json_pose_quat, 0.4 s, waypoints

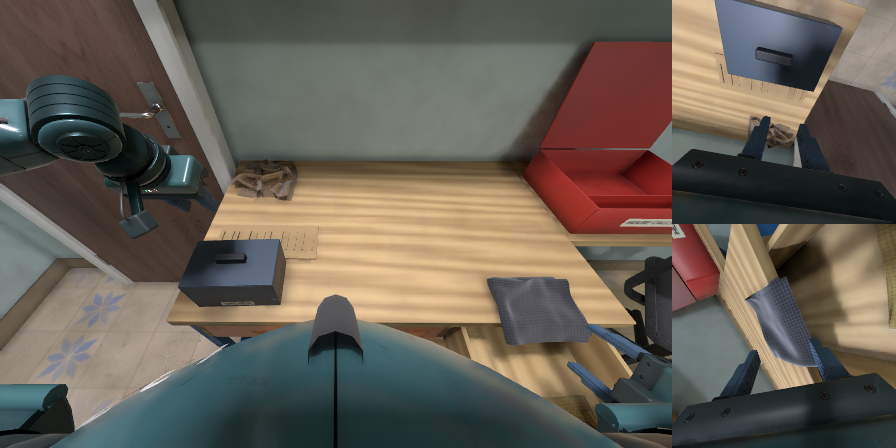R 213 -438 841, 81 -3 -59, -57 20 -80, 69. L 418 250 996, 40 0 -92, 0 100 0, 38. Base. Head 0 49. Camera 107 0 1296, 66 0 -75, 0 -100 0
{"right": {"position": [0.213, -0.438, 0.841], "rotation": [0.345, -0.558, 0.694, -0.296], "gripper": 0.069}, "left": {"position": [0.418, 0.250, 0.996], "rotation": [0.202, -0.001, 0.979, 0.000], "gripper": 0.038}, "base": [0.000, 0.000, 0.000], "head": [-0.001, 0.851]}

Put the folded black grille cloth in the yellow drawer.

{"right": {"position": [0.206, -0.438, 0.837], "rotation": [0.359, -0.580, 0.655, -0.327]}}
